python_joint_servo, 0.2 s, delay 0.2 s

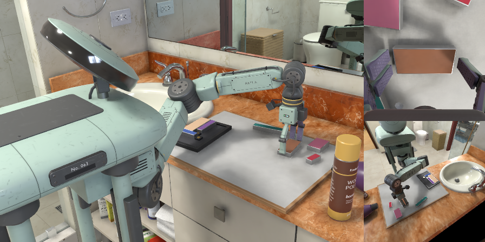R joints -30 115 80 84 -115 -101 18, 732 -155 34, 0 0 -100, -97 -23 0, 104. Torso joints 561. Base. Camera -269 -825 673, 57 71 -42, 76 -65 -6
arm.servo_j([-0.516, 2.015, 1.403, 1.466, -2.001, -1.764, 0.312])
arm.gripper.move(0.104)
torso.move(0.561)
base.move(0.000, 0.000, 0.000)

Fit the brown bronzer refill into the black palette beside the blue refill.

arm.servo_j([-0.517, 2.009, 1.406, 1.472, -1.997, -1.760, 0.310])
arm.gripper.move(0.086)
